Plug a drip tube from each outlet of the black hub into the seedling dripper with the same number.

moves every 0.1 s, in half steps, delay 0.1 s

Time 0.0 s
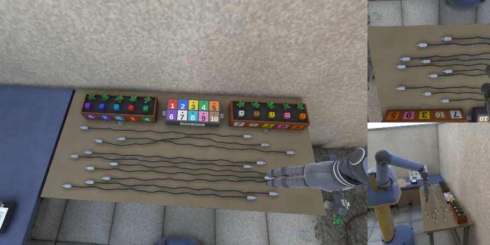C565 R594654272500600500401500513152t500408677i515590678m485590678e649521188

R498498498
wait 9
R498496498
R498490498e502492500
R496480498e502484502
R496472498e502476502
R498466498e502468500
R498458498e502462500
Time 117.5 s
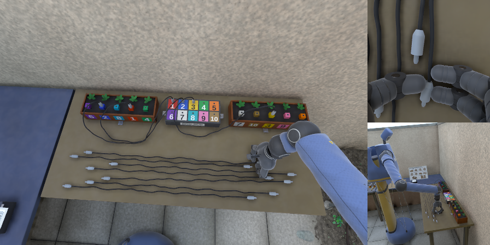C565 R588725305500600500497500600005t500485658i515512660m485513660e616600208

R497482499t500506497i500496498m500494497
R497468497m500493497
R496456495t500506497i500496498
R493440488503500501500i500496498
R483424477503502503500
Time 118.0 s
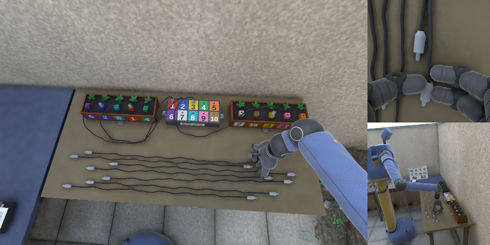C565 R587719305500600501497499600004t500486657i515511659m485513661e617597207

R474414461508508508500t500506497i500495498m500492496e539436450
R466412447515514513500t500508496i500494497m500491495
R456414445521518519500t500509495i500493496m500489494
R442420453526520524500t500511494i500493496m500488494
R431434473525522526500t500512493i500492495m500487493
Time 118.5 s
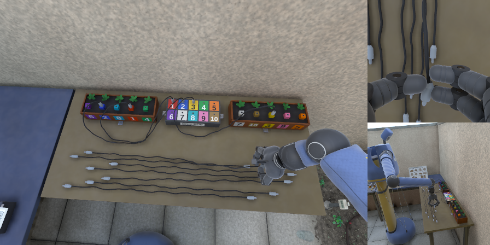C565 R580697294493599513507488599003t500486657i515510659m485513661e628579190

R424450492525522528500t500513493i500491495m500485493
R421464509525522528500t500513492m500485492
R423476519525522528500t500513492
R427488528525520528500i500492495
R429494531525520528500
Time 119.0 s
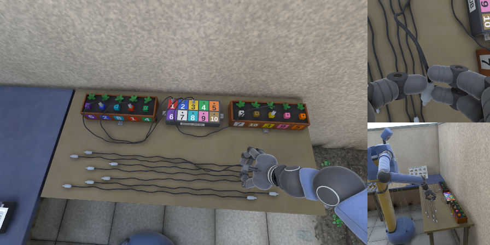C565 R560685294477590537531470590001t500487658i515508658m485513661e633564177

R433498536527522527500
R436500543527522527500
R441500550528522529500
R445500559529522531500
R450504570530524533500
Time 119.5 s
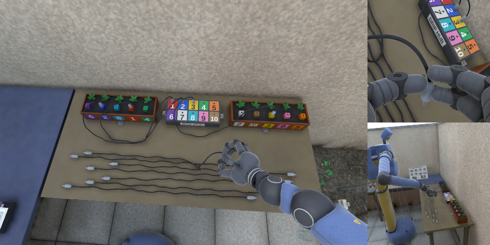C565 R542683306466571562556463574001t500487658i515508658m485513661e632572176

R455506581531526535500e469604514
R461506589532526534500e459618516
R469508599534526533500e449626523
R477508602533526531500e439628529
R483508606532524532500e428630534
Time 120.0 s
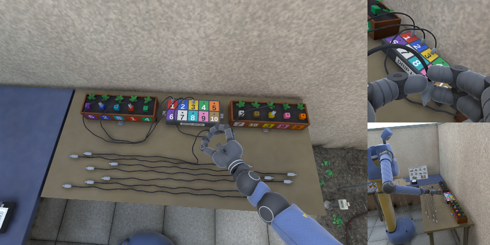C565 R531684330465540585581468549001t500487658i515507658m485513661e622600180

R487512609530522528500e416630537
R491512613528522525500e406626546
R490516616525520522500e400616555
R492524611517514514500e406592563
R493532597510510509500e418568562
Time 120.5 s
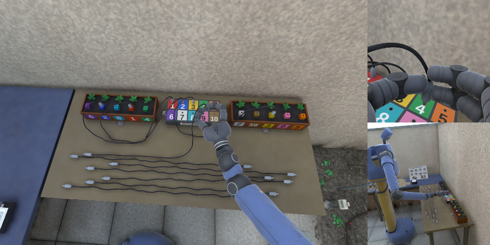C565 R528685361475508597595482526001t500487658i515507658m485513661e600632192

R497542567
R496548535
R499544513
R500534504
R498518501t500510494i500495497m500487494
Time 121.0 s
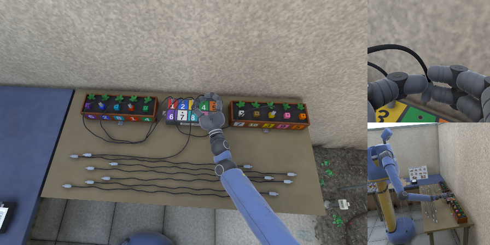C565 R528697377479503598596484521001t500487658i515507658m485513661e585644203

R497504499t500507497i500498499m500490496
Rt500506497m500491496
hold
hold
hold
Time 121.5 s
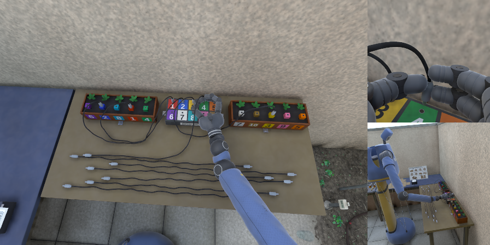C565 R528699378479503598596484521002t500487658i515509659m485514662e583646203

hold
hold
hold
hold
hold
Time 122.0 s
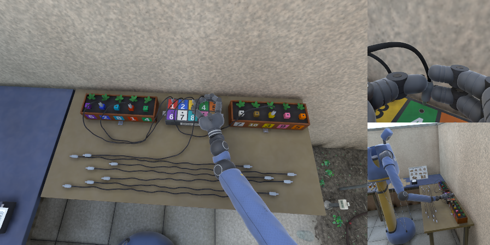C565 R528699378479503598596484521002t500487658i515509659m485514662e583646203

hold
hold
hold
R498504496494500501500
R498510496489500500500
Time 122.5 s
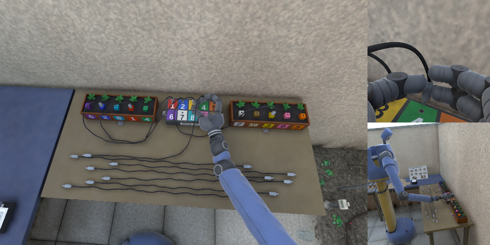C565 R528699378479503598597484521002t500487658i515509659m485514662e583646203

R497510499492500501500
R496508502
R497504503
R497502503
R498504501
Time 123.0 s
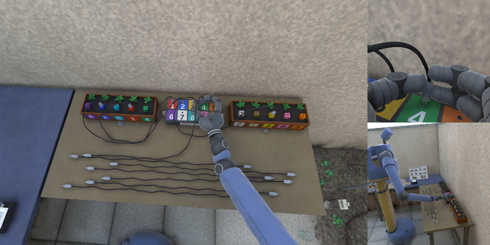C565 R528702378479508597597486522002t500487658i515509659m485514662e584645204

R499504498e498498505
R498506496e498498505
R498508496t500508496i500496498m500489495
Rt500509495i500494497m500488494
Rt500511494i500493496m500487493
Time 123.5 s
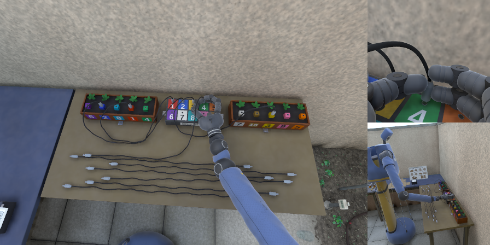C565 R528703379479508597597486522002t500487658i515509659m485514662e583645205

Rt500512493i500492496m500486493
Rt500513492i500491495m500484492
Rt500514491m500484491
hold
hold
R498512496
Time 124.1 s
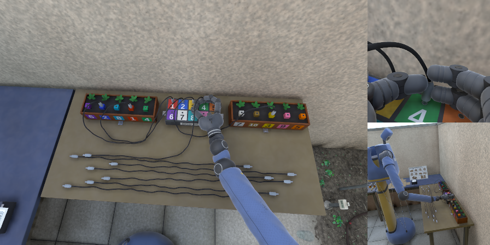C565 R528703379479508597597486522001t500487658i515507659m485513661e583645205

R498520496
R498524496
R498528495
R498528495
hold
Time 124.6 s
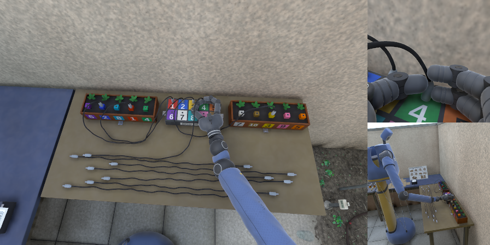C565 R528706379479508597597486522000t500487658i515507659m485514661e581647205

hold
R498514496t500512492i500493495m500485492
R498508496t500504496i500501498m500494495
R498504496t500494500i500510500m500504498
R498502496t500490502i500513501m500508499
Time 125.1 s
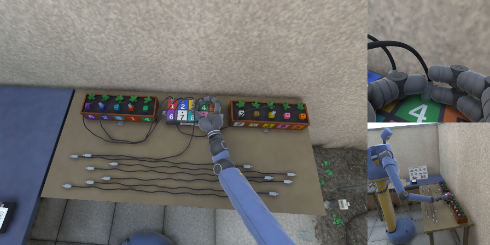C565 R528706379479508597597486522002t500486657i515509658m485514661e582646205

R498498495t500489503i500513502m500508500
R497490497t500494501
R497490497i500503501m500502500
R498490495t500500499
R502488479t500501500i500499500
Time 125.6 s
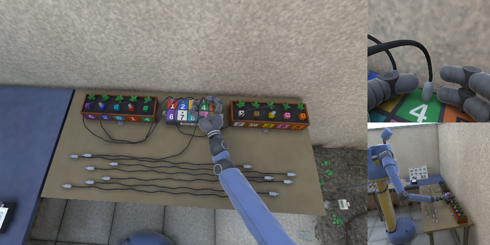C565 R528705378479508597597486522024t500476659i515523660m485522660e582646204

R507484462e528486475
R513474440e543476459
R516464421501498497500e555466445
R520450406503488492500e578438439
R522440396502478486500e596408440
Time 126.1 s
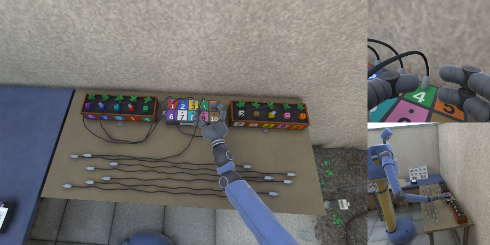C565 R531699363478509597596485523022t500477659i515522660m485522660e592641195

R524434396505470481500e599388448
R522430396507462477500
R512428403511458475500
R495428408514454472500
R452444425519448468500
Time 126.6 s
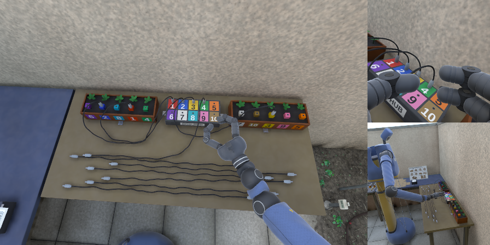C565 R535681335452511587580464549022t500477659i515522660m485522660e617611181

R408462449522444466500
R383480468527442466500
R380488476530440465500e492494562
R387492482532442464500
R397492489533446466500
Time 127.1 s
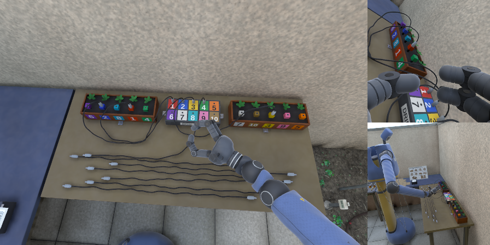C565 R508674323419515557532430564022t500477659i515522660m485522660e622599188

R404494490535448469500
R405496492535448469500
R407496493535450469500
R408496495536450469500
R406498495537448470500
